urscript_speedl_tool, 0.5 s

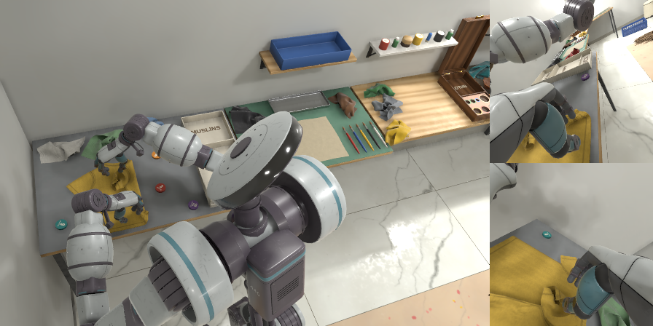R -395 1446 1050, -1 100 0, -97 -1 -26, 33, tips 21 31 153, 30 84 154, 6 84 154. L -295 1468 856, 5 100 6, -66 8 -74, 36, tips 21 -29 153, 31 -87 155, 6 -85 154. Base. Camera 1531, 8 78 61, 99 -10 0

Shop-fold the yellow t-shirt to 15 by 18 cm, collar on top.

speedl(in_tool([0.003, 0.005, -0.018, 0.00, 0.01, -0.05]), a=5) # right
rq_move(185) # right
set_thumb([0.000, 0.000, 0.000]) # right
set_index([0.000, 0.000, 0.000]) # right
set_middle([0.000, 0.000, 0.000]) # right
speedl(in_tool([-0.002, -0.002, -0.012, -0.04, 0.01, 0.02]), a=5) # left
rq_move(180) # left
set_thumb([0.002, -0.002, 0.002]) # left
set_index([0.000, 0.000, 0.000]) # left
set_middle([0.000, 0.000, 0.000]) # left
set_base([0.000, 0.000, 0.000])
